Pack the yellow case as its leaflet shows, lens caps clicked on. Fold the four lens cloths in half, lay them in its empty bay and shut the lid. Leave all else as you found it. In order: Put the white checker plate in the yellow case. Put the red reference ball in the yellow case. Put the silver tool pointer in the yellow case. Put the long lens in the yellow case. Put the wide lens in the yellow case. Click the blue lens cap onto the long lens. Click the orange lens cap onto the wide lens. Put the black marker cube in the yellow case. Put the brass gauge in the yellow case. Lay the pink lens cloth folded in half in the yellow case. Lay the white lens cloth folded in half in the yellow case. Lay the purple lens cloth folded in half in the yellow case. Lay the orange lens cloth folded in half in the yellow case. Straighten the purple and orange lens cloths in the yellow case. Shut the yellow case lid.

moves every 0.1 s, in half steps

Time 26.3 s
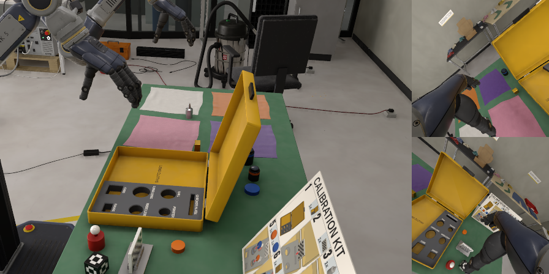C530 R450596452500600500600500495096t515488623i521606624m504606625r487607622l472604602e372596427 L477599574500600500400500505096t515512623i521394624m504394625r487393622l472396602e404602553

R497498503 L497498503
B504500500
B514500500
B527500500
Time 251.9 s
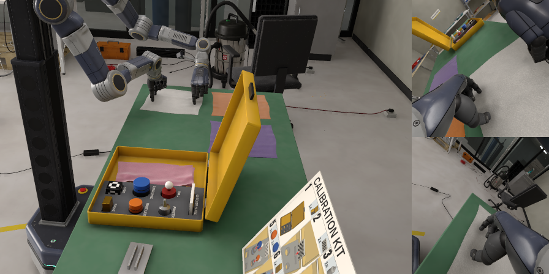C530 R450690664500600503509497600032t514515624i515579626m506544574r490540566l479539559e423638564 L497690660500600498509502600032t515485625i515421625m506457574r490460566l479461560e430627708

hold
R499504499t501499500 L497502500
Lt501500500
hold
L499502499
hold
Rt501501501i500499500 Lt501498500i500502500
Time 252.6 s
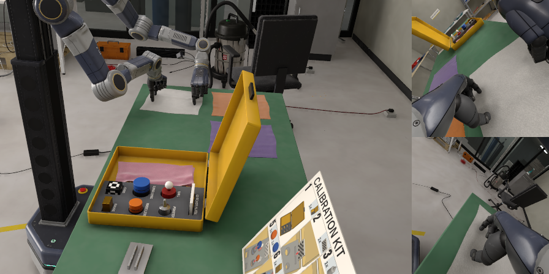C530 R450690664501600502509498600032t515514624i515579626m506544574r490540566l479539559e424638564 L497690660500600499509501600032t515486624i515421625m506457574r490460566l479461560e430627707

Rt501505500i500495500 Lt501495500i501505500r500500499l500500499
R497502497t501511499i501490499m500500497r500500498l500500498 Lt501488499i501511499m500500497r500500497l500500498
Rt502520497i502482497r500500497 Lt502479496i502519496l501500497
Rt500502500i499502500m500500501r500500501l500500501 Lt502476495i502519495m500500497r500500497
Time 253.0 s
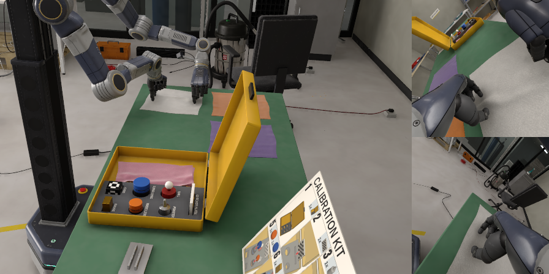C530 R450690664500600502509498600014t516525623i516565624m506544571r490540563l479539558e424638564 L497691660500600499509501600010t516472623i517437623m506457571r490460563l479461557e430627707

Rt500498501i499506501m500500502 L497500497t501485497i501511498m500500498l501500498
Rm500500502 Lt500498500i500501501
Rt500493501m500500501 Lt499510503i498490503m500500502r500500502l500500501
Rt500493501 Lt499516503i498485503r500499503
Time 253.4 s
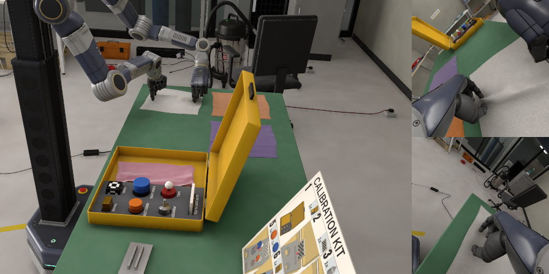C530 R450690664501600503509497600021t515523624i515574625m506544574r490540566l479539560e424638564 L496691660500600498509502600007t516469623i516437624m507457571r490460563l479461557e430627707

Rt500492501 Lt499514502i498486502r500499503l500500502
Lt499511501i499491501m500500502r500500502l500500502
Rt500492500 Lt499508501i499494500m500500502
Rt499493500 Li499495500
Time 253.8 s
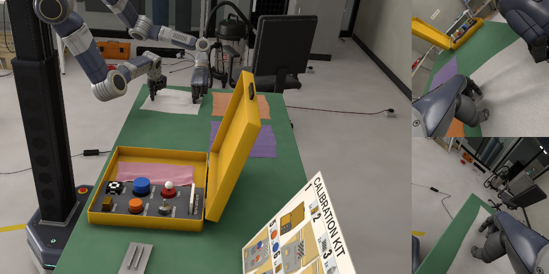C530 R450690664501600503509497600024t515520624i515574625m506544574r490540566l479539560e424638564 L496690660500600498509502600023t515479624i515426625m507457574r490460566l479461559e430627707

Rt500497500i500498500 Lt500502501i500499500
Rt500505500i500495500l500500499 Lt500495500i500505500
Rt500501500i500499500l501500500 Lt501486498i502513498m500500498r500500498l500499498
Rt500505499i500496499 Lt502478495i503520496m500500497r500500497l501500497
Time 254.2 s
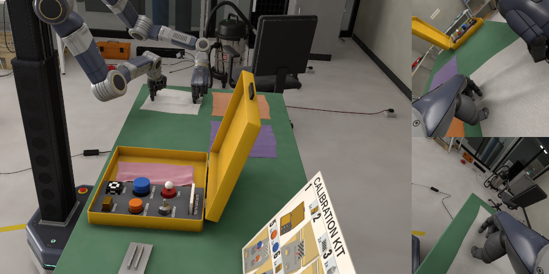C530 R450690664500600502509498600022t515521624i515571625m506544574r490540566l479539560e424638564 L497690660500600499509501600011t515472623i516434624m507457573r490460565l479461558e430627707

Rt501511498i501490498m500500497r500500497l500500498 Lt502480495i502517496m500500497l501500497
Rt501517497i502485497l500500497 Lt501491498i501508498m500500497r500500497l501500498
Rt501521495i502483495m500500497r500500497 Lt499500501i499500501l500500498
Rt501517495i502485495m500500497r500500497l501501497 Lt499503501i499498501l500500499
